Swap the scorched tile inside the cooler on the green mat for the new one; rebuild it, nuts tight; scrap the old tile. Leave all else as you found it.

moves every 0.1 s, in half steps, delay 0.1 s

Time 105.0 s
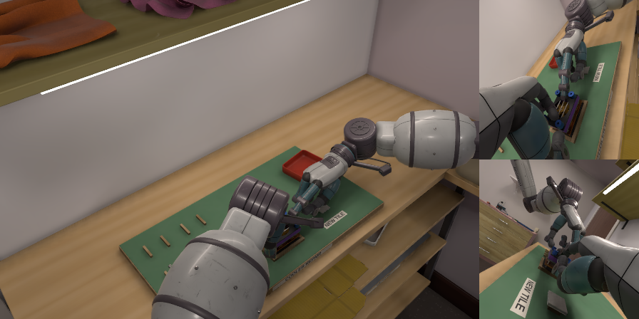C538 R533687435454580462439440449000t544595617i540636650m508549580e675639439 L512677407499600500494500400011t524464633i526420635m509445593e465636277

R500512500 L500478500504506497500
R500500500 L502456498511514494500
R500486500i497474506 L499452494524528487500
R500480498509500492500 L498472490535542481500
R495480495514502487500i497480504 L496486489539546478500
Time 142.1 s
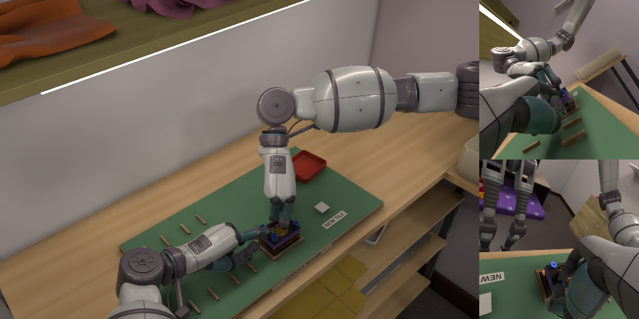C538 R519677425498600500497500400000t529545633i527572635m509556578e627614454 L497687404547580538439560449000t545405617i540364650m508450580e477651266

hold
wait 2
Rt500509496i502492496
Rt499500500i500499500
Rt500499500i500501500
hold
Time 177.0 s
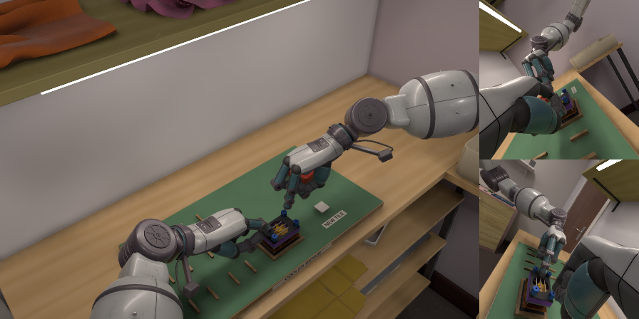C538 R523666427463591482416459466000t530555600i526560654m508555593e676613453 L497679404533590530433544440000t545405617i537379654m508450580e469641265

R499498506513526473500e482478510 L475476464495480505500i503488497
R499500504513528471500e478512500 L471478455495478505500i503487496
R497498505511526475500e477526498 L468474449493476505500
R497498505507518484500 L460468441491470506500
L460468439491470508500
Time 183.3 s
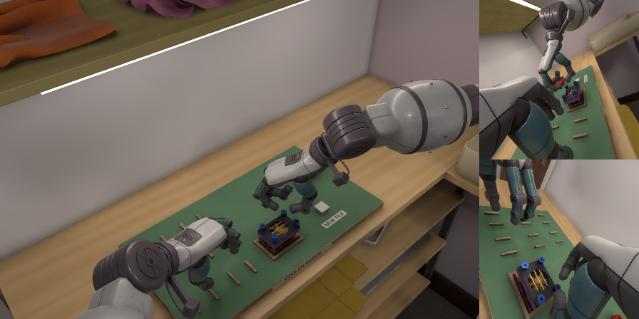C538 R521672427499600501404499527010t524537633i526580636m508555593e657619454 L485669387517594529451534419061t521483653i533402655m509402654e464623240

R500520500500498500500
R502530500
R502522500
hold
hold
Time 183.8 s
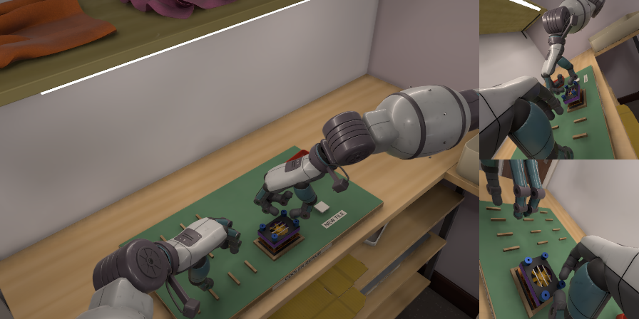C538 R521677427499600501404499527010t524537633i526580636m508555593e658620453 L485669387517594529451534419062t521484653i533401655m509401655e464623240

R500500500
Rt500501500i500499500
Rt500504500i500495500
hold
Rt500504500i501495500
Ri501495500
Rt500502500i501495500
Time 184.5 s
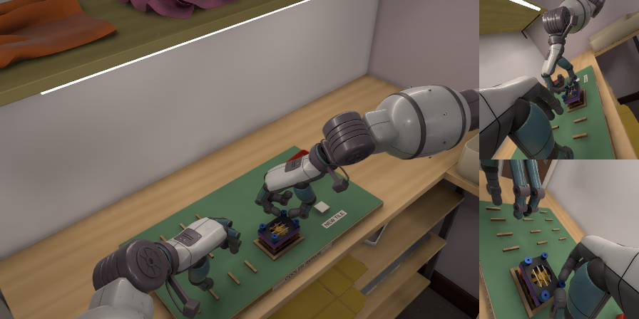C538 R521676427499600501404499527004t524540633i526575636m508555593e658620453 L485669387517594529451534419062t521484653i533401655m509401655e464623240

Rt500502500i500498500
Rt500503500i500500499
Rt500500499i500498499
Rt500502499i500495498m500500497
Ri501494498m500499496
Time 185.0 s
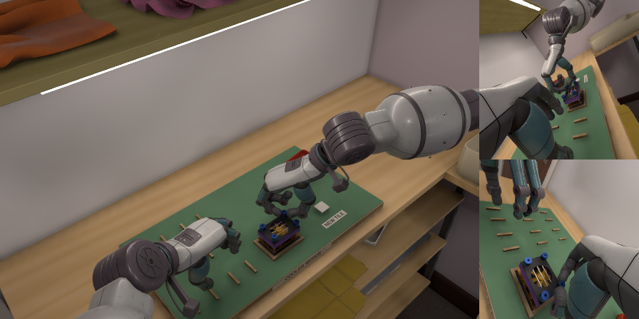C538 R521676427499600501404499527001t524542633i527573636m508555593e658620453 L485669387517594529451534419062t521484653i533401655m509401655e464623240

Rt500503499
Rm500500496
Rm500500496
Rm500500496 L500500500
Rm500500496
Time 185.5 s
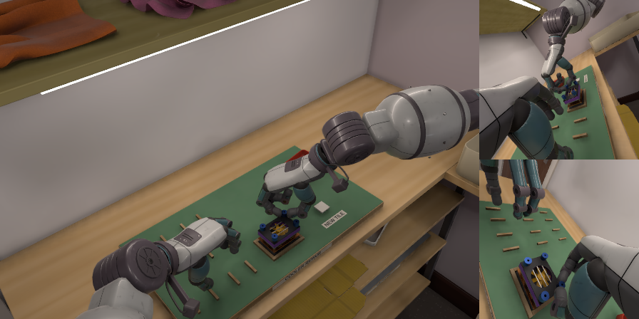C538 R521676427499600501404499527000t524542633i527571635m509554586e658620453 L485669387517594529451534419062t521484653i533401655m509401655e464623240

R500500500500490500500m500500496
R500498500500468500500e504472511
R498498500500448500500m500500496
R498498502500438500500
R498500502498436500500
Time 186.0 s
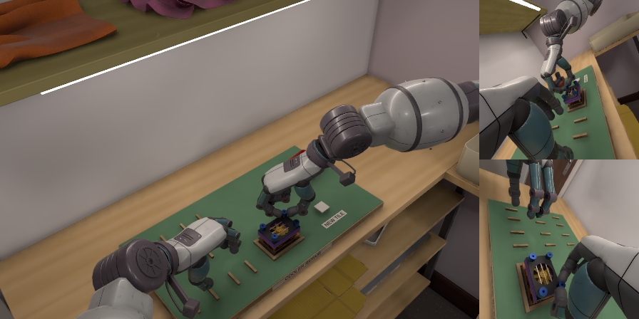C538 R521676427500600502400500503000t524542633i527571635m509554581e658616455 L485669387517594529451534419062t521484653i533401655m509401655e464623240

R498498502498436500500m500502499
R498498500498438500500
R498498500498438500500
R498496500498446500500
R498492500498466500500e478490504
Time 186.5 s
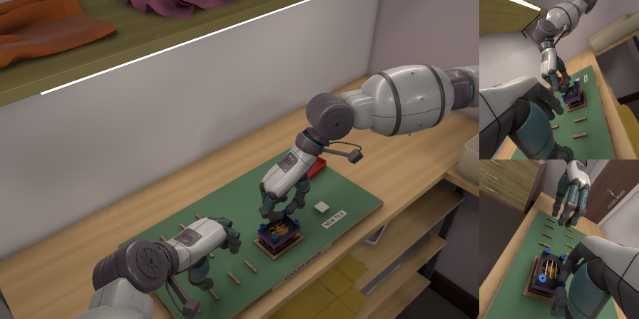C538 R520677427499600502413500451001t524542633i527571635m509556579e654610458 L485669387517594529451534419062t521484653i533401655m509401655e464623240

R500488500
R500486500
R500486500
hold
hold
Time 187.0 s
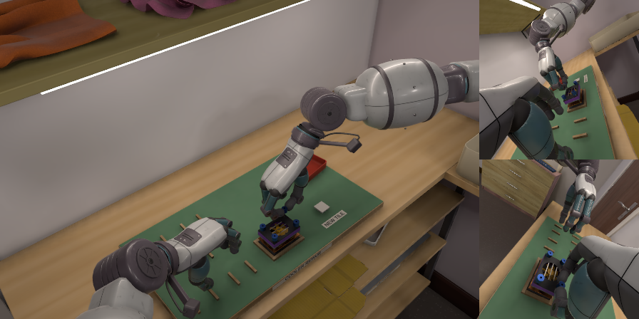C538 R520674427499600501418500443001t524542633i527571635m509556579e651608458 L485669387517594529451534419062t521484653i533401655m509401655e464623240

hold
R498490502
R497480505500502500500t501504498
R487478515500510500500
R475488527500520498500
R458498545500530500500
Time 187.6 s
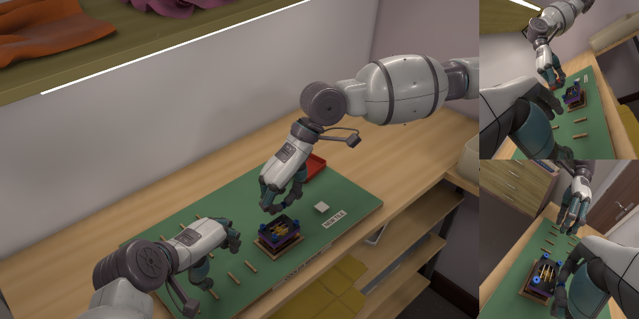C538 R519671428499600501416500445001t524543632i527571635m509556579e651607459 L485669387517594529451534420062t521484653i533401655m509401655e464623240

R446502555500538500500
R442502560500540500500e465496501
R446502557502538500500e465494501
R456508547502532502500e473498499
R468518533502524502500
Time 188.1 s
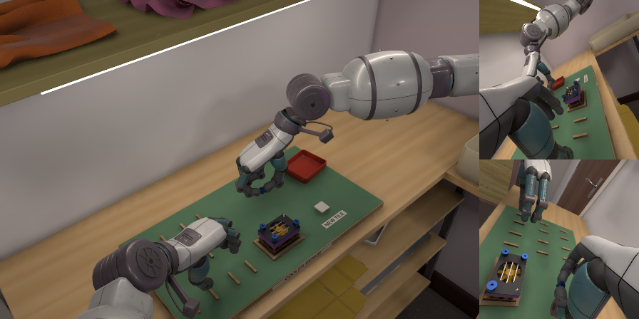C538 R507670441500600500404500472001t524543632i527571635m509556579e643606459 L485669387517594529451534419062t521484653i533401655m509401655e464623240

R481532520502514502500
R490548510
R499562504
R500566502
R500554500
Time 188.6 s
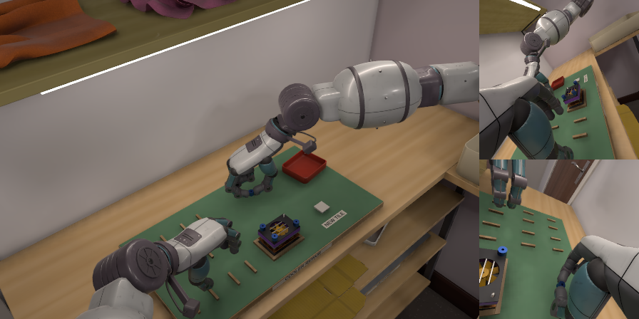C538 R502679446500600501401500483001t524543632i527571635m509556579e640610457 L485669387517594529451534419062t521484653i533401655m509401655e464623240

R500540498
R500520500
hold
hold
hold
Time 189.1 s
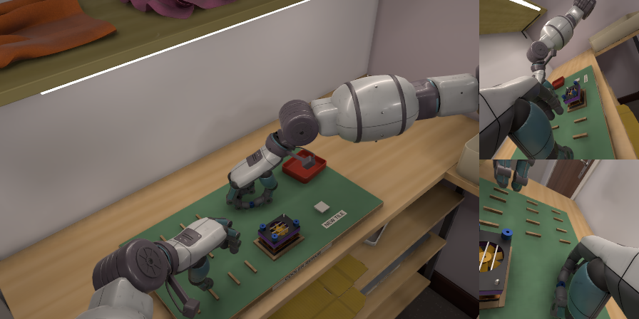C538 R502688446499600501401500483001t524543632i527571635m509556579e639615455 L485669387517594529451534419062t521484653i533401655m509401655e464623240

Rt501502499i500498499
Rt500499500i500499500
Ri500501500
hold
Rt500499500i500502500
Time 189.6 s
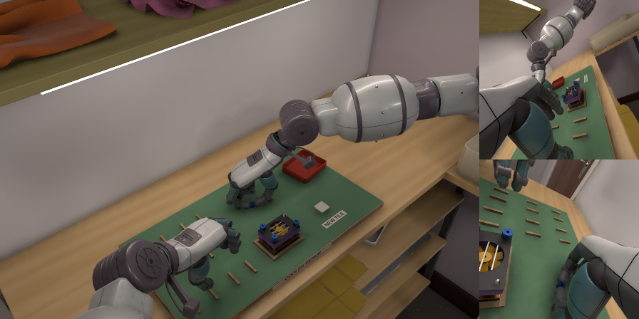C538 R502688446499600501401500483002t524541633i527572636m509556579e639615456 L485669387517594529451534419062t521484653i533401655m509401655e464623240

Ri500502500
Rt500495500i499506500m500500501
Rt500494500i499509500m500499506
Rt500496501i498509500m500498509
Rt500499501i499507500m500498509
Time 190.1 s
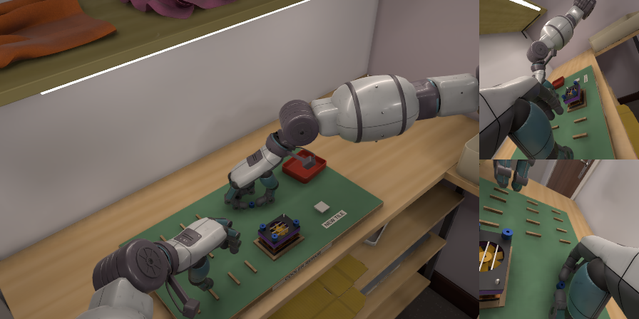C538 R502688446499600501401500483010t524536633i526579635m509555582e639615456 L485669387517594529451534419062t521484653i533401655m509401655e464623240

Ri499504500m500500507
Rm500500505
Ri499500500
Ri500499500m500500502
Ri500498501
R500494500
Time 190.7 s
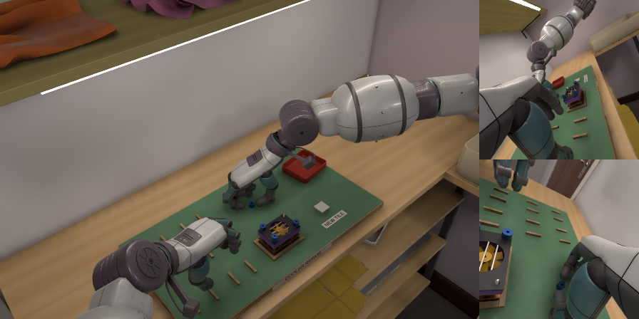C538 R502688446499600501401500483012t524536634i526583635m509554592e639615456 L485669387517594529451534419062t521484653i533401655m509401655e464623240

R500466500i500497500e502480508
R500436500e505466513
R498420500e505460515
R501430496i500499500
R504448487500506500500
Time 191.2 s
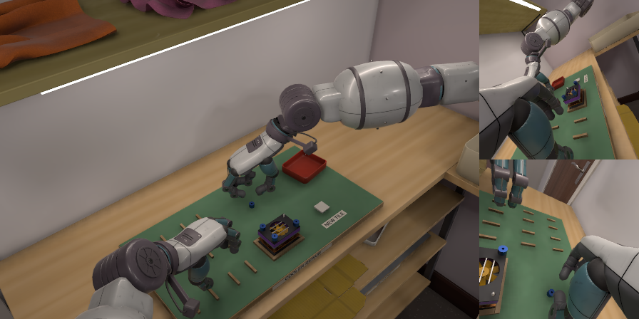C538 R502676446499600502401499483011t524536634i526580635m509554593e640610458 L485669387517594529451534419062t521484653i533401655m509401655e464623240

R505466475500512500500
R511486453498520500500
R515496432498528498500
R520502413500536498500
R520500402502540500500
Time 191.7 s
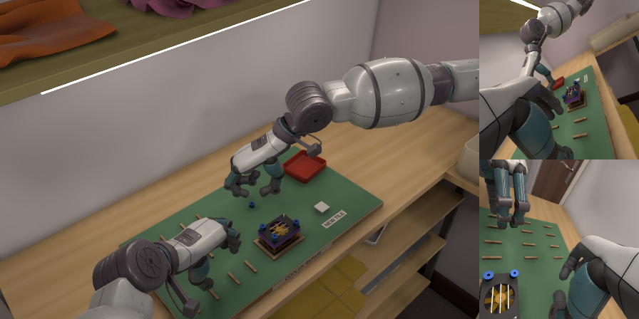C538 R504670435499600501400499499010t524536634i526580635m509554593e643608458 L485669387517594529451534419062t521484653i533401655m509401655e464623240

R519500411500538500500
R515502430500532500500e488530488
R510508455500522500500e488520490
R505514475
R502512489
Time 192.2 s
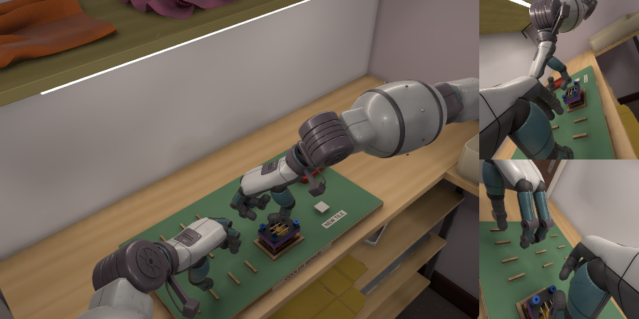C538 R508671417499600501403499526010t524536634i526580635m509554593e642616455 L485669387517594529451534420062t521484653i533401655m509401655e464623240

R502506498500500500500
hold
hold
hold
R500518500
R500532500
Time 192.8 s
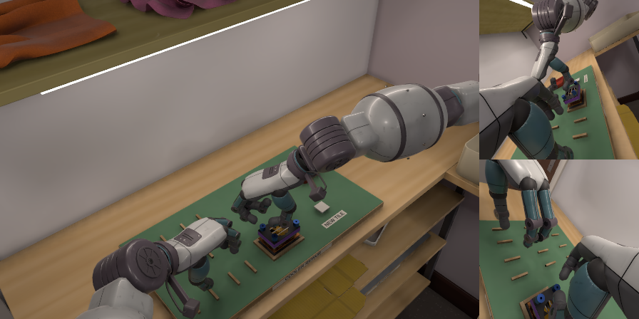C538 R509672417499600501403499526010t524536634i526580635m509554593e642617455 L485669387517594529451534419062t521484653i533401655m509401655e464623240

R502528498
hold
hold
R500500500
hold
Rt500502500i500496500
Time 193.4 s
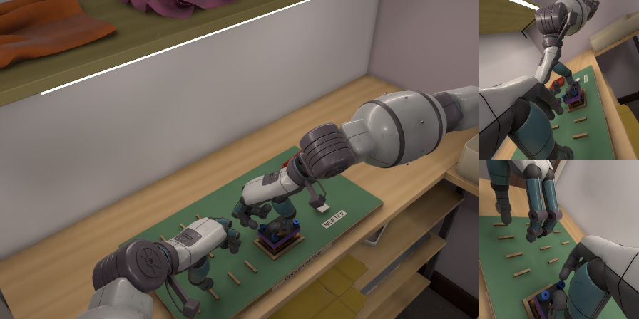C538 R509676416499600501403499526010t524536634i526580635m509554593e642619454 L485669387517594529451534419062t521484653i533401655m509401655e464623240

Rt500504500i501495500
Ri501495500
Rt500504500i501495500
Ri500495500
Rt500503500i499500500
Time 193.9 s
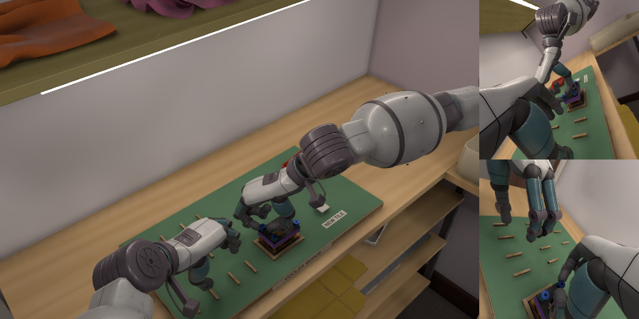C538 R509676416499600501403499526003t524541634i527574636m509554593e642619454 L485669387517594529451534419062t521484653i533401655m509401655e464623240

Rt500503500
Rt500500499i500498499
Rt500501498i501495498m500500498
Rt500502498i501493498m500499496
hold
Rt501503499m500500496
Rm500500496
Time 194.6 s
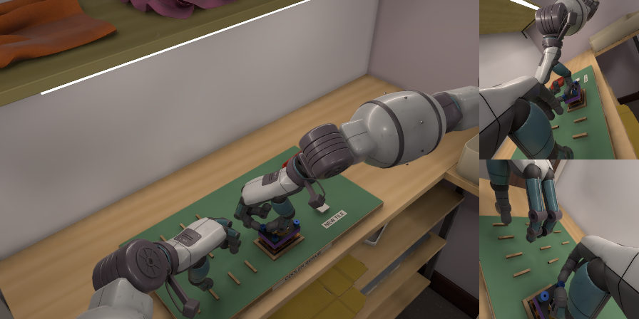C538 R508676416499600501403499526000t524542633i527572635m509554589e642619454 L485669387517594529451534419062t521484653i533401655m509401655e464623240

Rm500500496
Rm500500496
R500500500500498500500m500500496
R500500500500478500500
R500500500500454500500m500500496
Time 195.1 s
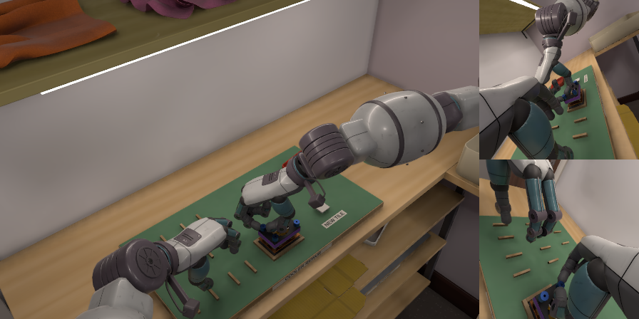C538 R508676416499600501403499526001t524542633i527572636m509554583e642619454 L485669387517594529451534419062t521484653i533401655m509401655e464623240

R498500500500440500500e504452520
R498500500500436500500
R498500500498436500500t500503499m500502499
R498500500498436498500
R498498500498436498500
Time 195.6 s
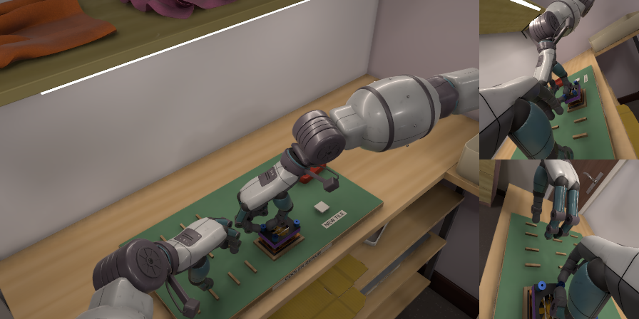C538 R508676416499600502402500479000t525542633i527572635m509554579e641610458 L485669387517594529451534419062t521484653i533401655m509401655e464623240

R498496500498440500500
R500494500498462500500
R500488500
R500484500
R500484500500500500500
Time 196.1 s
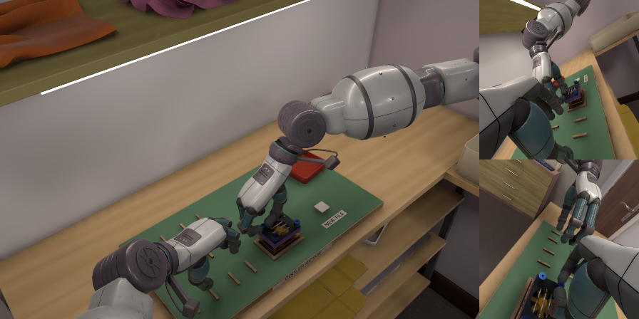C538 R508676416499600501417500444001t525542633i527571636m509556579e637606458 L485669387517594529451534419062t521484653i533401655m509401655e464623240

Rt500505498i501495498
hold
R498496500
hold
hold
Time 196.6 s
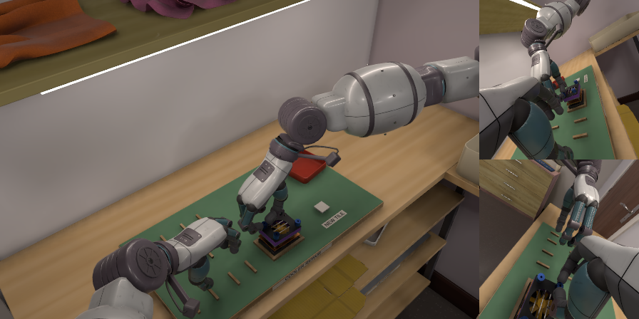C538 R508674416499600501418500443001t525541634i527570636m509556579e637606459 L485669387517594529451534419062t521484653i533401655m509401655e464623240

R500502498
R500508498
R502510500
R502510502
R502510502
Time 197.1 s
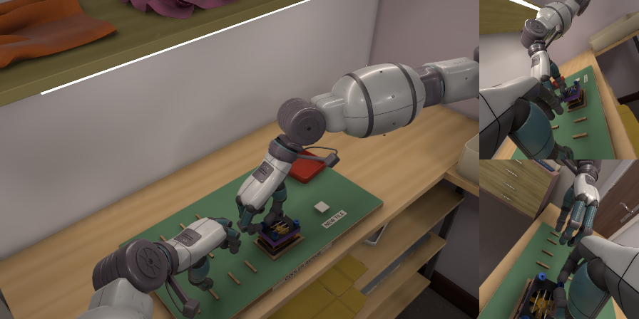C538 R507675416499600501418500443001t524542634i527571636m509556579e637606458 L485669387517594529451534419062t521484653i533401655m509401655e464623240

R502510500
R502510500
R502510502
hold
hold
Rt500502499i500498499
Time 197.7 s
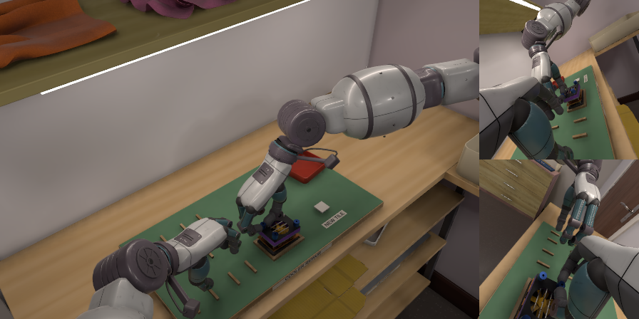C538 R507675416499600501417500444001t524542633i527571635m509556579e637607458 L485669387517594529451534419062t521484653i533401655m509401655e464623240

Rt500500501i500499500
Rt500499500i500501500
Rt500499500
Rt500499500i500501500
Rt500498500i500501500
Rt500494501i499506501m500500501
Rt501493500i499509501m500499506
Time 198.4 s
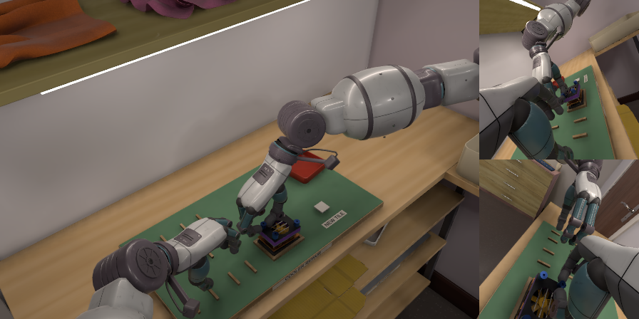C538 R508676416499600501417500443004t524540633i527573634m509556579e637607458 L485669387517594529451534419062t521484653i533401655m509401655e464623240

R500502500t500495501m500498509
Rt500496500i499503500m500498509
Rt500498501m500500507
Ri500499500m500501505
hold
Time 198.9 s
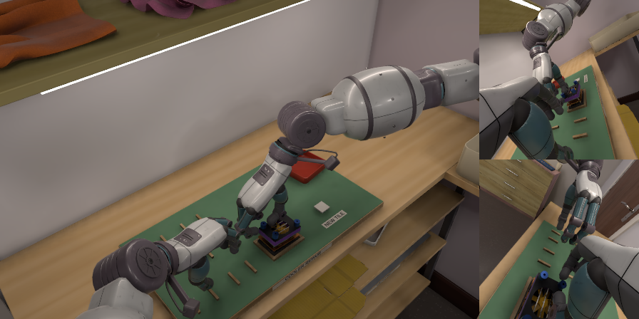C538 R508676416499600501417500444013t524534633i526580635m509554590e637607458 L485669387517594529451534419062t521484653i533401655m509401655e464623240

Rm500500502
hold
R500500500
R500486500e499486504
R500474500t500500501
R500474500t500501500
Rt500502500
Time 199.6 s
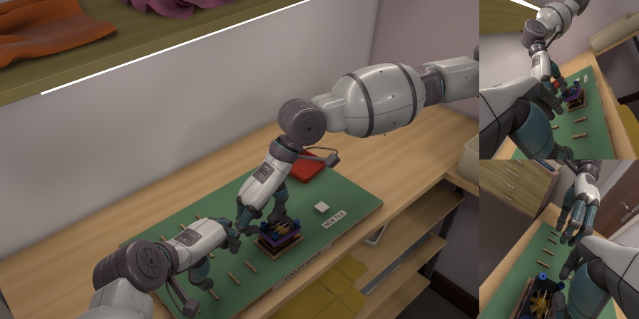C538 R508674416499600501417500444013t524534634i526580635m509554593e637605459 L485669387517594529451534419062t521484653i533401655m509401655e464623240

R500500500t500503499
hold
hold
R500500500500524500500
R502500500500548500500
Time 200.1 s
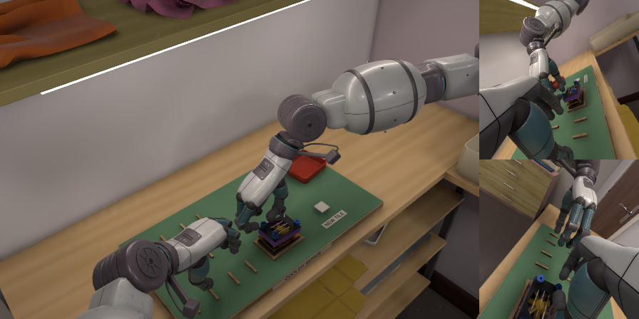C538 R508673416499600501417500444010t524536633i526580635m509554593e637604459 L485669387517594529451534419062t521484653i533401655m509401655e464623240

R504498499500562500500
R504498499500562500500
R504500501500564502500
R502500500502564502500
R502500500502564502500
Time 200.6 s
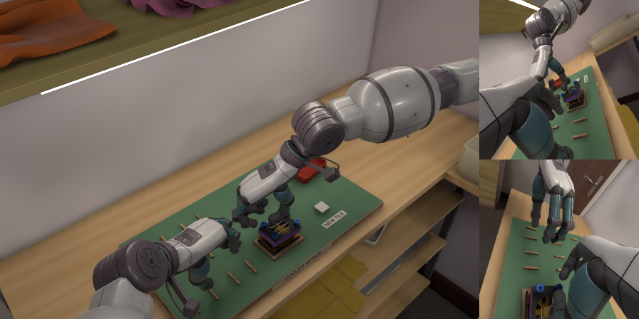C538 R508672416500600500401500488010t524537633i526580635m509554593e642607458 L485669387517594529451534419062t521484653i533401655m509401655e464623240

R500498500502560502500
R500500500502540500500
hold
hold
hold
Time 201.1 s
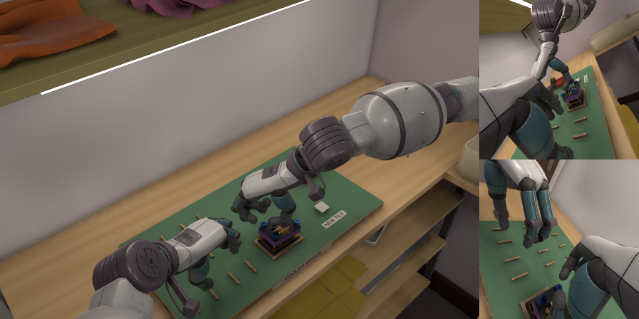C538 R508672416499600501404499527010t524537633i526580635m509554593e641615456 L485669387517594529451534419062t521484653i533401655m509401655e464623240

hold
Lt506497501i501495500m500499500
Lt537478498i502477498m500485502
Lt562451483i503449487m500453499
Lt561426462i503439474m498428485
Lt527416446i502451473m497431472
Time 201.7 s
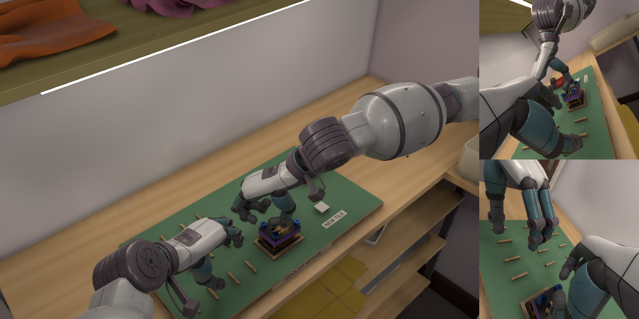C538 R508672416500600501404499527010t524537633i526580635m509554593e640615456 L485669387517594529451534419065t557465652i535377653m509383657e464623240

Lt493432452i500475482m498456473
Li500488490
Lt489489493i498500500m499494495
R502504498 Lt496507506i492527520m498520512
Lt492526515i488567534m498578517
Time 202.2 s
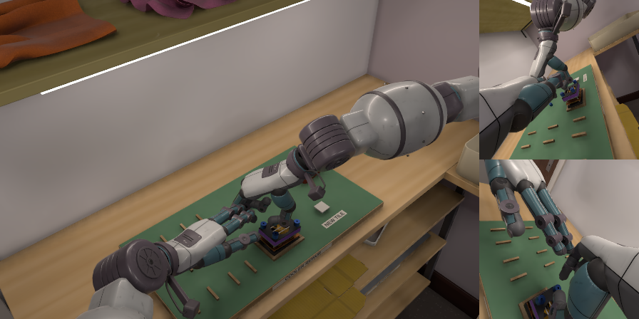C538 R508671417499600501404499527010t524537633i526580635m509554593e641615456 L485670386517594528451533419031t578375593i537327625m508320636e464623240

Lt478542515i491598525m500617481
Lt463553503i497589508m503600449
R500500500500500500500 Lt464544494i501552496m503550446
Lt475529493i501520496
Lt488513496i500504499m500503491
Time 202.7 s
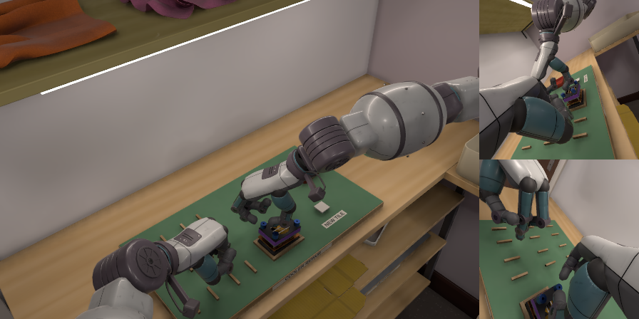C538 R509672416499600501404499527010t524537633i526580635m509554593e641615456 L485669387517594529451534419000t544430607i525436655m508444605e464623240

Lt493504495m500500494
L508506509504504497500
L523518526509514492500t498501497m500499497
L539532543516524487500
L550542556519532482500t499500498
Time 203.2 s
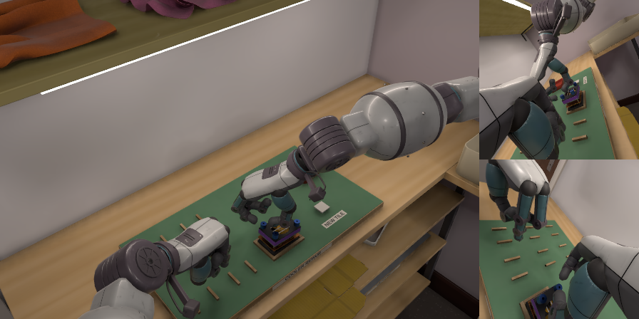C538 R509672416499600501404499527010t524537633i526580635m509554593e641615456 L487670389520593531449537422000t531446602i525438654m508446594e465626242

L550548558521534482500e534584579
L547544554519532482500
L541534545516524487500
L538524537511516492500
L530516529506508497500
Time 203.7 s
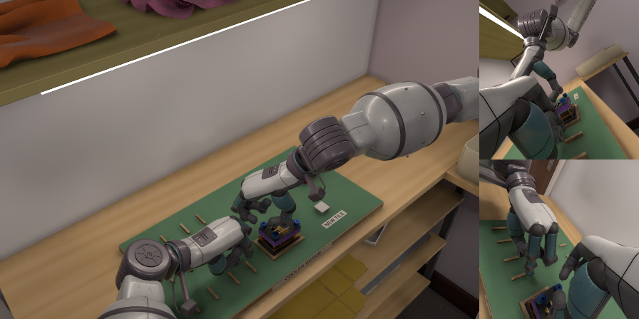C538 R509672417499600501404499527010t524537633i526580635m509554593e641615456 L499680402542583537438556445000t530446600i526439654m508446593e473646261

L523508522
L517504513
L512502508
L507502507
L505500505
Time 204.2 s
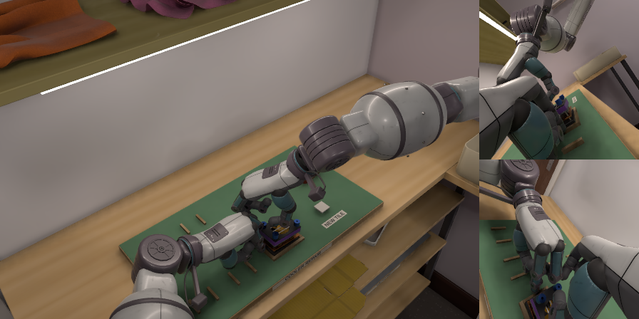C538 R509672417499600501404499527010t524537633i526580636m509554593e641615456 L505682407545581538437559449000t530446600i526439654m508446593e476650266

L505500503
L505500503
L505500503
hold
Ri500499499 Lm500499501
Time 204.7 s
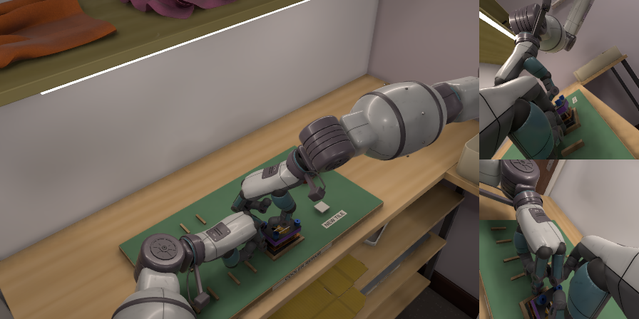C538 R509672417499600501404499527010t524537633i526580636m509554593e641615456 L506682408545581538437559449000t530446600i526440654m508446593e476650267

hold
hold
L481498485
L461492469e487480474
L446480453493490505500e474460448
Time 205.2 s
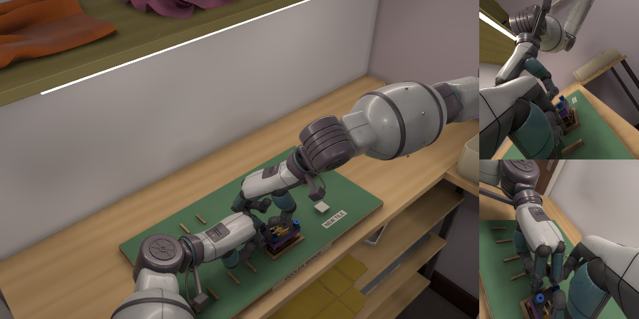C538 R509672417499600501404499527010t524537633i526580635m509554593e641615456 L504682406545581538437558449000t530446600i526440654m508445594e476650266

L445466446486480511500e465440425
L448456441481468516500e460420410
L450450441477464519500m500500499
L454450442477464519500
L462458450481468516500
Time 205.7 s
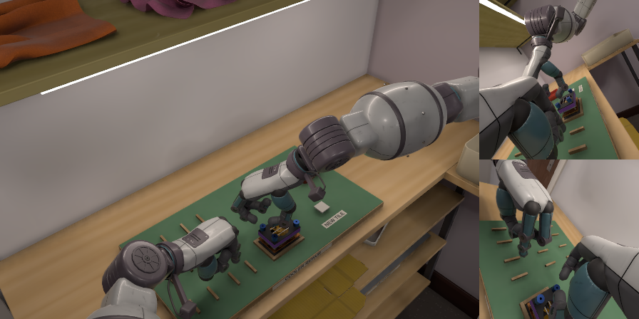C538 R509672416499600501404499527009t524537633i526580635m509554593e641615456 L490673392527590533445543428000t530446600i526440654m508445593e468634249

L476474470490478510500
hold
hold
hold
hold
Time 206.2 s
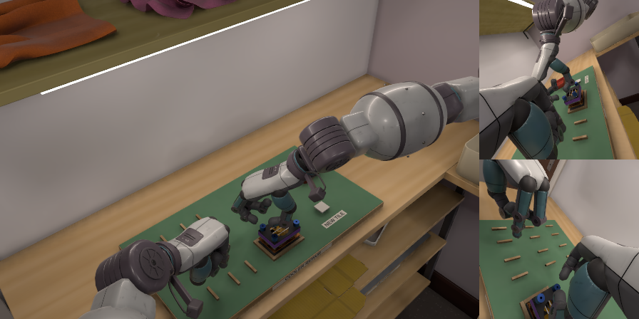C538 R509672416499600501404499527009t524537633i526580635m509554593e641615456 L486669387517594530452535419000t530446600i526440654m508445593e464622239

Lt500499502i500497501m500500501
Lt499502521i499485504m499499514
Lt496522546i501456505m499489538
L500500500t492556550i504447502m499454556
Lt494561532i505448496m502428546
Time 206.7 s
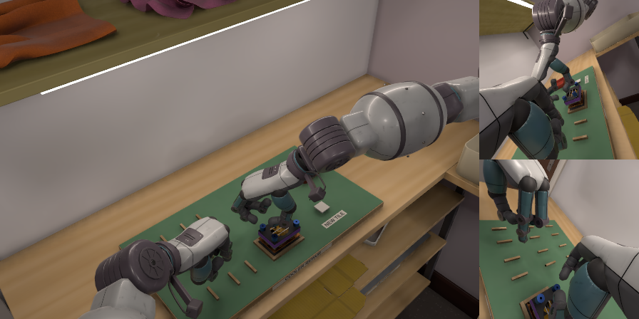C538 R509672416499600501404499527009t524537633i526580635m509554593e641615456 L486669387517594530452535419006t527454633i525413659m507442619e464622239

Lt496546509i507470495m502436523
Lt499522498i505483496m501468504
Lt499509498m500488500
Lt500504499m500496500
hold
